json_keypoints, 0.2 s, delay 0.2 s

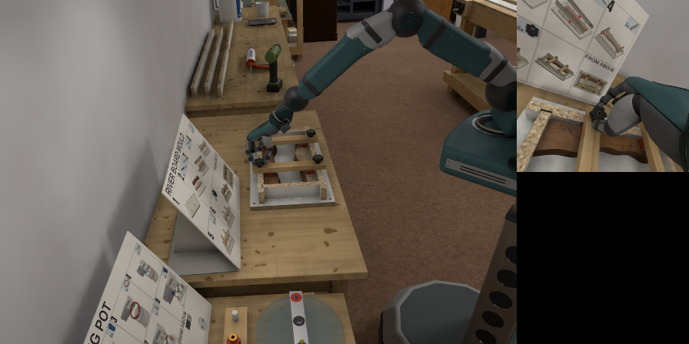R 614 396 63, -5 10 -99, 91 42 0, 11, tips 12 29 124, 21 65 125, 6 44 64. Base. Camera -182 1160 732, 61 -58 -54, -72 -69 -7
{"arm": {"points": [619.5, 383.8, 181.8, 599.7, 389.8, 62.6, 627.7, 402.9, 62.6], "thumb": [11.7, 28.7, 123.7], "index": [21.4, 65.2, 125.5], "middle": [6.4, 44.1, 63.9]}, "base": [0.0, 0.0, 0.000]}

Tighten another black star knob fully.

{"arm": {"points": [621.6, 361.9, 177.3, 604.2, 394.0, 62.5, 623.8, 398.3, 62.5], "thumb": [23.3, 55.7, 113.8], "index": [19.8, 38.1, 114.3], "middle": [6.4, 44.9, 63.1]}}
